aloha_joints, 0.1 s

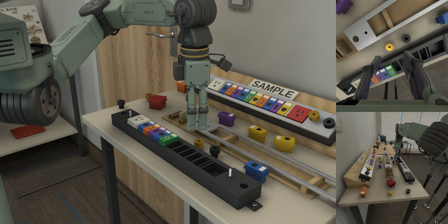R joints -39 108 72 123 -115 -95 120, 553 -166 90, -1 0 -100, -47 -88 0, 54. Torso joints 613. Base. Camera 51 -738 438, 55 73 -40, 80 -61 -2
[-0.687, 1.878, 1.249, 2.154, -2.009, -1.659, 2.097, 0.45, 0.613, 0.000, 0.000, 0.000]

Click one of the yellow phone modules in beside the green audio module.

[-0.667, 1.916, 1.301, 2.084, -2.003, -1.618, 1.672, 0.45, 0.613, 0.000, 0.000, 0.000]
